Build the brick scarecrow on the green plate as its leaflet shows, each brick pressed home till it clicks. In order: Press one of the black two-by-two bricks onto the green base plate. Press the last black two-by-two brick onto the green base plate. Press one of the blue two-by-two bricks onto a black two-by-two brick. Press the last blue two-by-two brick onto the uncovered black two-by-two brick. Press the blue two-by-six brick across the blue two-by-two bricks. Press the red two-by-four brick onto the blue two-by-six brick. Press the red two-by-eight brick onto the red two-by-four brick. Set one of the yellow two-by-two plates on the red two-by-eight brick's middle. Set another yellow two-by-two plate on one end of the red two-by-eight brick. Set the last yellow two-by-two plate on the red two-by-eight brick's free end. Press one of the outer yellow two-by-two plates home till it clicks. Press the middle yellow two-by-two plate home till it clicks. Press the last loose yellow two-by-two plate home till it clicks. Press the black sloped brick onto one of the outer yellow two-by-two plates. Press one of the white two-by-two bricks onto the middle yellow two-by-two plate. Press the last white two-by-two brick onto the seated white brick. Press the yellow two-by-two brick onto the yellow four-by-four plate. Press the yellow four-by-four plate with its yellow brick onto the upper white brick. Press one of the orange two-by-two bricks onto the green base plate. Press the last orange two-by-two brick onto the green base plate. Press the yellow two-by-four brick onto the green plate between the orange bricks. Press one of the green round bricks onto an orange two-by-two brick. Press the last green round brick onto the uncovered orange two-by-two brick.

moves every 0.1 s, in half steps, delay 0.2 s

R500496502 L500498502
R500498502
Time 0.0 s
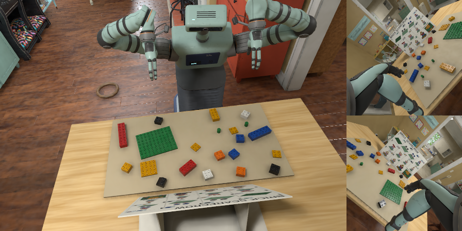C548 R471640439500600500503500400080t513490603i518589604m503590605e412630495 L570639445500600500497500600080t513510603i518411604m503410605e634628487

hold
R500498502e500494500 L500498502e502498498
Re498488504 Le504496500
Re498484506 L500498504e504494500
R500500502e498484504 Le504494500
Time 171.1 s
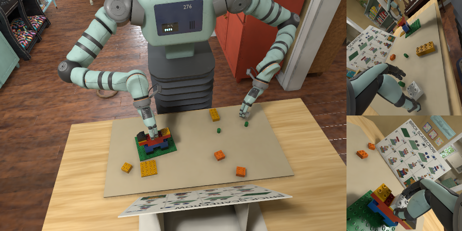C548 R469670381500600500529500404025t512518604i518556605m504557605e391626426 L569690423499600500563500578068t513501605i518420606m503420605e620633502

Le450544515
hold
hold
R500506502t502521494i499486496m500493498 L498516500t500499500i499502500m500503500
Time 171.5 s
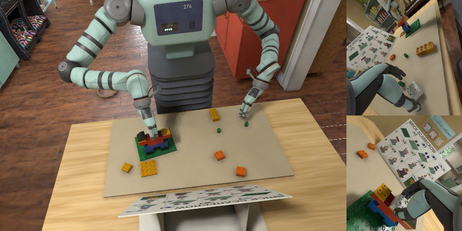C548 R469670381500600500529500404025t513518604i518556605m504557605e391626426 L569690423499600500563501578068t513501605i518420606m503420605e606648509

R498498502500500500500t501507499i500495499m500498500 L498532502500498500500t500493500i499507500m500508500
R498496502t500499500i500501500m500501500 L498528502t500490500i500511500m500512500
R498492502t500499500i500501500 L500516500t500490500i500511500m500512500e488510501
R496474502t500499500i500502500m500502500 Lt500491500i500511500m500512500e492506499
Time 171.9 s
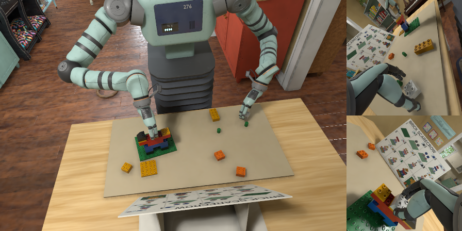C548 R469670381500600500529500404027t513518604i518557605m504557605e391626426 L569694423500600500562500578063t513499605i518423606m503424605e605649510

R488456501500496500500t500498500i500502500m500502500 L500498502t500491500i500511500m500512500
R457462492500484500500t500495500i500506500m500506500 Lt500491500i500512500m500505500
R427480483500474500500t500491500i500511500m500511500 L498494502t500490500i500507500m500506500
R420500474500468500500t500487500i500515500m500515500 L494476501t500496499i500504499m500503499
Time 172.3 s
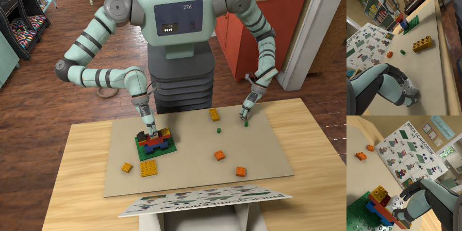C548 R467665381499600500530500405031t513515604i518559605m504560605e389623425 L569697423500600500562500578036t513487605i518437606m503439606e603650510

R427516467500466498500t500487500i499515500m500515500 L486456497t501486496i500510497m500506498
R446528458500466498500t500492500 L462454482500504500500t502475492i499517494m500509497
R465538452500466500500 L435460467502506500500t503473491i499517494m500509497e490524437
R474544455500466500500 L420466460502508500500t503473490i499518493m501509496e478534423
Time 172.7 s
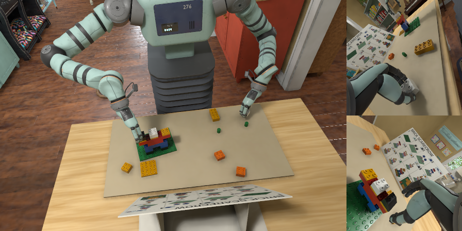C548 R454664376500600500548500412055t513505605i518572606m504573605e377612434 L568693423500600500562500578028t513483605i518443606m503443605e605649509

R478546462498466500500 L412470459500510500500t503471490i500521493m501512496e472532417
R477548472498464500500 L409470461498512500500e467526412
R478548482498464502500 L409468463500514502500i499520493e463520412
R479546486498468502500 L411468465500518502500t502473492i498517494m500510497e459514407
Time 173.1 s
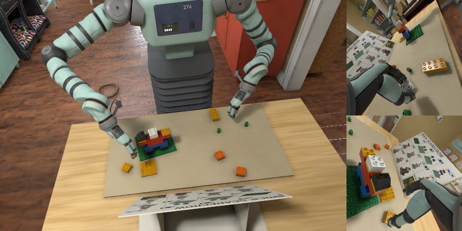C548 R445675365501600500572500430068t513499605i517579606m504580605e379614432 L551685414500600500567499574025t513482604i518444605m504443605e601656492

R483544488500470502500 L411468465500520500500t502477493i499514495m500508497e457508407
R489538491500478500500 L411466465500520502500t502480495i500513496e453502407
R494528495498488500500 L411466467500522502500t501483496i499511497m500507498e451494411
R498514502 L411466469500526502500t501484496i499510497m500506498e447488412
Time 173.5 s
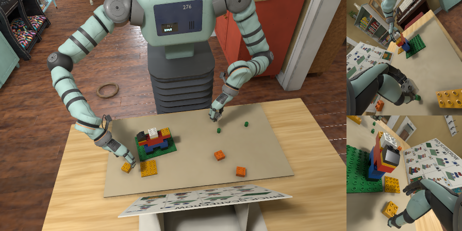C548 R440686361500600500587500450068t513499605i517579606m504580605e384620429 L530678405501600500576499565026t513482605i518444605m503444606e592659472

L411464469498528502500t501485496i499509497e442482416
L410464471498526502500t501483496i500511497e440478420
L411466469500524502500t502478494i500513496m500508497e435472425
L411468467500520502500t502475493i499516495m501509497e433466431
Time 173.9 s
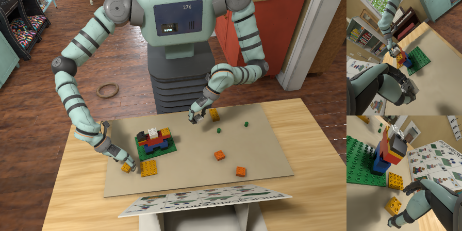C548 R439690360501600500589499455068t513499605i517579606m504580605e386623429 L510671397500600500587499549026t513483604i518444605m503444606e580656452

L409468469498516502500t502474492e447448426
L411468469498512502500e460430420
L413470467500508502500e459422424
L417474468500506502500t502476493e452424435
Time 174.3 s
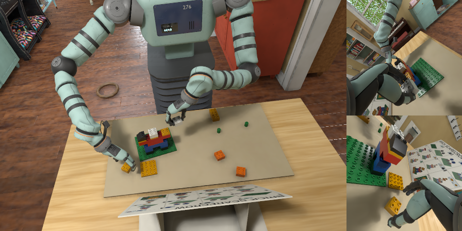C548 R439690360500600500589499455068t513499605i517579606m504580605e386623429 L492665391501600501593499536026t513483604i518444605m504444606e566648435

L427480471e444444458
L454500481t502478494i500514495
R502496502 L483518492m500508497
L498516500t502479495i500513496
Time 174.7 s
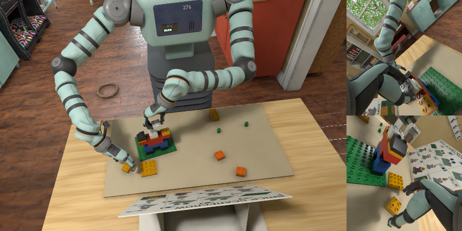C548 R439690360500600500589499455068t513499605i517579606m504580605e385623429 L470660382501600501595498530026t513483604i517444606m504444606e555632421

hold
hold
hold
hold
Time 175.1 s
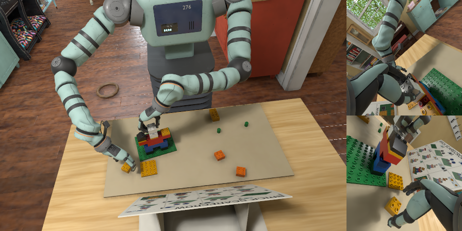C548 R440690360500600500589500455068t513499605i517579606m504580605e386623429 L468663381500600500595499530026t513483605i518444605m504444606e552632422

hold
L504496502t502480495i499512496
R504496502 L506496503
R506496503 L506496503
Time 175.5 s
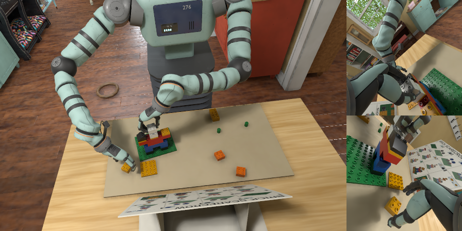C548 R439690360500600500589499455068t513499605i517579606m504580605e385623429 L467663381500600500595500530026t513483605i518444605m504444606e552632422

Lt502478494i499513496
R502496502
L502498502
Lt502477494i500514496
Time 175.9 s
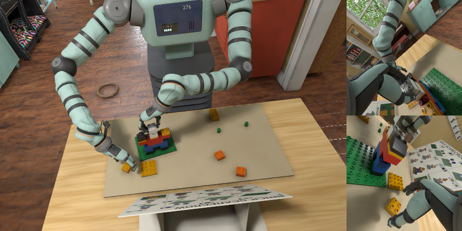C548 R440690360500600500589499455068t513499605i517579606m504580605e386623429 L468663381500600500595500530026t513483605i518444605m504444606e553633422

L502500502496504500500
L500502500494506501500t502478494
L500504500496504502500
L502504502
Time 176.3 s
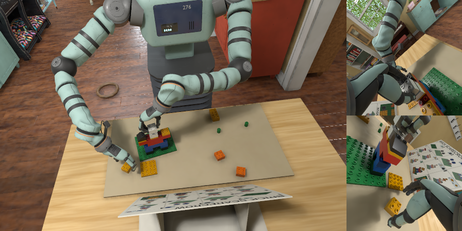C548 R440690360500600500589499455068t513499605i517579606m504580605e386623429 L468663381500600499596500529026t513483605i518444606m504444606e553633422

L502500502t502479495i499513496
L502498500
L504498500
L504498504
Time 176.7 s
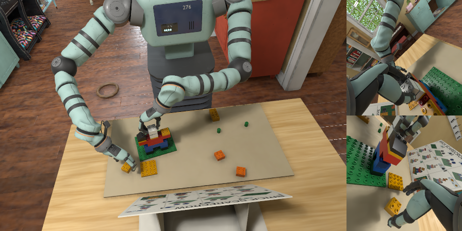C548 R440690360500600500589499455068t513499605i517579606m504580605e386623429 L468664381500600497596501527026t513483605i518444606m504444606e553633422

Lt501480495
L500498504i500512496
hold
L500498502t501480495m500507497
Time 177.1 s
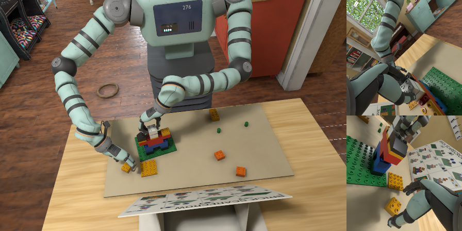C548 R440690360500600500589499455068t513499605i517579606m504580605e386623429 L468664381500600497596501527026t513483605i518444606m504444606e553633422

L500500502
L502502502
L502506502t501478494i499513496m500508497
L502512502t501476493
L502514502i499514495
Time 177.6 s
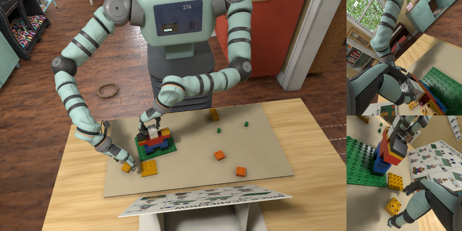C548 R440690360500600500589499455068t513499605i517579606m504580605e386623429 L468664381500600497596501527026t513483605i518444605m504444605e553633422

L502514502t502475492i499515495
hold
Lt502474492i500515495m500509497
Lt503472492i500516495
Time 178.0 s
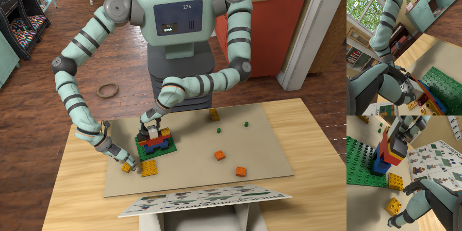C548 R440690360500600500589499455068t513499605i517579606m504580605e386623429 L468665381500600497596501527026t513483605i518445605m503445605e553634423

hold
R500498500t500502500i500499500m500498500 Lt502477494i499513496m501507498
R500512500t500507500i500494500m500492500 L502506502t501491499i500505499m500503500
R500528502t500512500i500489500m500488500 L502500502t500501500i500499500m500499500
R500528502t500511500i500490500m500488500 L502496502t500501500i500499500
R502518502t500511500i500490500m500488500 L502490502t500501500i500498500m500498500
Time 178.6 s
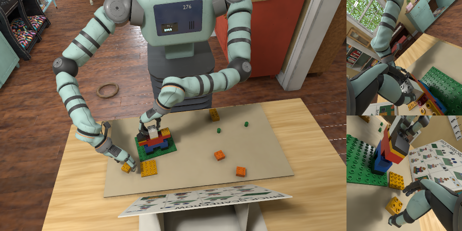C548 R440693360501600500589499455059t513503605i517575606m504575605e386624429 L468665381500600497596501527027t513484605i518444605m503444605e553634422

R502506504t500510500i500489500m500488500 L506472501t500501500i500498500m500498500
Rt500510500i500488500m500492500 L514456499500496502500t500504500i500494500m500494500
Rt500509500i500494500m500494500 L543460490500486500500t500509500i500488500m500488500
R502494502500498500500t500502499i500497499m500498499 L575474477500476500500t500513500i500484500m500484500e561488494
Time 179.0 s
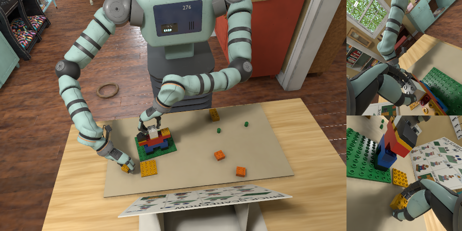C548 R440697360501600500589499455034t513515605i517563606m504561606e388627429 L468663380500600497596501527031t513486605i518442605m503442605e553633422

R506478501t501513496i500490497m500494498 L592492469502470500500t500513500i500484500m501484500
R510460501500494502500t502524492i500484495m500491496 L598508466502468500500t500507500
R518462502500484502500t503529490i500482494m500490496 L596520467500468500500
R532474501500474500500t503529490i499481494m500488496 L594526469500466500500m500498500
